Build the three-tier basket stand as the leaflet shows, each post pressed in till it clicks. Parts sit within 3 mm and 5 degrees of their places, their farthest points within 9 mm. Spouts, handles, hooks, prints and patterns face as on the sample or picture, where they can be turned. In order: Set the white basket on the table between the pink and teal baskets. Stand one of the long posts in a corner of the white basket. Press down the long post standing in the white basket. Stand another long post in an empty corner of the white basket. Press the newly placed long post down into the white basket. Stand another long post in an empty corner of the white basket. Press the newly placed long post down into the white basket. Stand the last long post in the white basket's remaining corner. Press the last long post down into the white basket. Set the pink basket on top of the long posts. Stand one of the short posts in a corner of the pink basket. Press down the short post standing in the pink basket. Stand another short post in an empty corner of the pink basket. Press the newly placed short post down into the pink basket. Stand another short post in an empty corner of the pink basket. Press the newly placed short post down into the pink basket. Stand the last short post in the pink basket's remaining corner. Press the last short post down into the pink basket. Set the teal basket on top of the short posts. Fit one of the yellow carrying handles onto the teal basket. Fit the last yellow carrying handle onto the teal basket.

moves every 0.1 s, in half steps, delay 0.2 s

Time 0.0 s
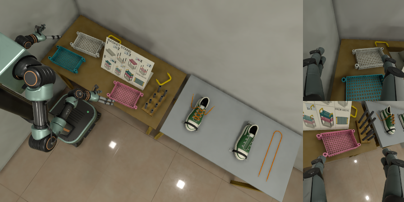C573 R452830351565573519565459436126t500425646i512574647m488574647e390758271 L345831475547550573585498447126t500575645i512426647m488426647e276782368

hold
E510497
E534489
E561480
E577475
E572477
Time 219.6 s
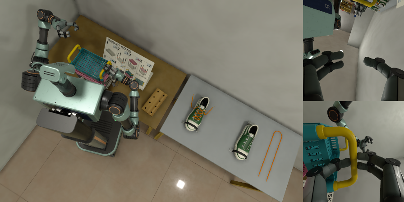C573 R449808396413482546516402492012t500485628i512515632m488515632e497836292 L405769434582489444557528578040t500529629i512472630m488472631e341820403

Rt500495500i500505499m500505499
Rt500494501
Rm500504500
Rt500499501i500501500m500501500
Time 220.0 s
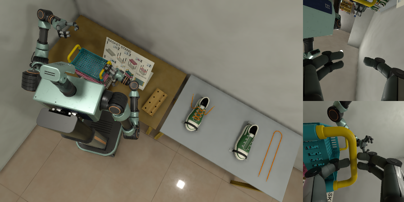C573 R449807396413482546516402492017t500482628i512517631m488517631e497835291 L405769434582489444557528578040t500529629i512472630m488472631e341820403

R501498498t500498501i500502500m500502500
R511496493
R519496487
R530496480
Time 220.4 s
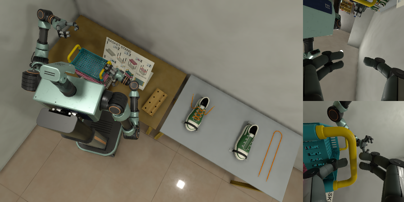C573 R449807396413482546516402492024t500479629i512520631m488520631e500834291 L405769434582489444557528578040t500529629i512472630m488472631e341820403

R536492479
R525474485
R512456491
R503454495
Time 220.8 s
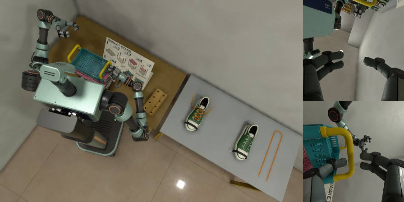C573 R456805392413482546516402492026t500478629i512521631m488521631e521822287 L406769434582489444557528578040t500529629i512472630m488472631e341820403

R500464498
R500480498
R499492496
hold
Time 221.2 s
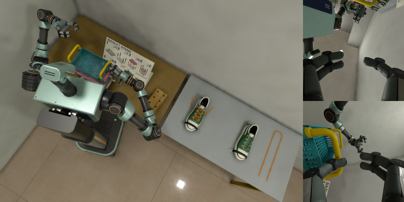C573 R457797392413482546516402492026t500478629i512521631m488521631e532814290 L405769434582489444557528578040t500529629i512472630m488472631e341820403

hold
hold
hold
R501500498
